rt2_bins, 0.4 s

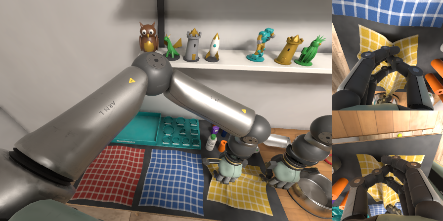R 466 -295 60, -1 0 -100, -98 -21 1, 0, tips 0 -5 138, 23 -3 140, 0 3 147, -23 -16 138. L 425 -116 60, -1 -1 -100, 98 20 -1, 0, tips 0 7 143, 23 14 138, 0 -7 149, -23 15 139. Base. Camera 134 23 650, 69 22 -69, 31 -95 0

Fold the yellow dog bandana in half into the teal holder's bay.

0 128 128 130 128 128 128 255 128 128 128 128 128 128 128 128 128 128 128 128 128 128 130 128 128 128 255 128 128 128 128 128 128 128 128 128 128 128 128 128 128 128
